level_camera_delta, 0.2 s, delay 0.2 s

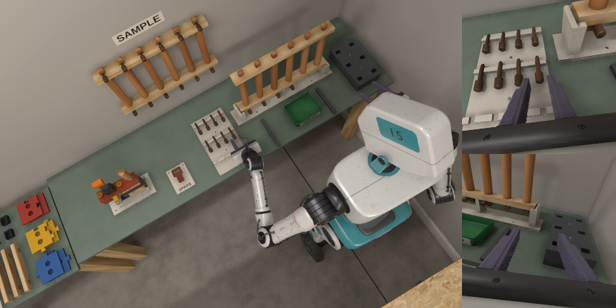R 452 1497 791, -60 26 75, 78 0 63, 70. L -160 1588 608, -37 65 67, 87 -1 49, 32. Base. Camera 1631, -11 94 32, 99 12 0

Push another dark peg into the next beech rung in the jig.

L497508508500499500500
